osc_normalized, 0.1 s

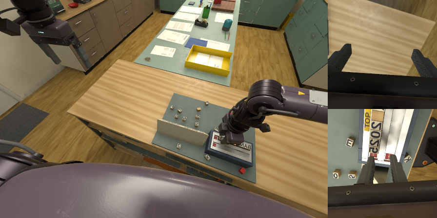R 369 -210 130, 1 -3 -100, -100 -6 -1, 27. L 432 397 397, 0 0 -100, 0 100 0, 110. Base. Camera 125 13 661, 55 10 -83, 19 -98 0

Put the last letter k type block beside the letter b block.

[-0.086, 0.037, -0.013, -0.032, -0.016, 0.299, 0.33, 0.000, 0.000, 0.000, 0.000, 0.000, 0.000, -1.00, 0.000, 0.000, 0.000]
